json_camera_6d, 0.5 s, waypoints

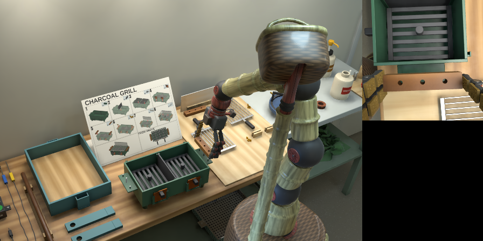R 98 112 1856, -25 82 51, -48 -56 67, 123. Base. Camera 2216, 5 -78 -62
{"arm": {"position": [0.098, 0.112, 1.856], "rotation": [-0.842, 0.073, -0.535, -0.477, -0.564, 0.674], "gripper": 0.123}, "base": [0.000, 0.000, 0.000]}

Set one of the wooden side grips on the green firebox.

{"arm": {"position": [0.098, 0.120, 1.858], "rotation": [-0.842, 0.073, -0.535, -0.477, -0.564, 0.674], "gripper": 0.114}, "base": [0.000, 0.000, 0.000]}
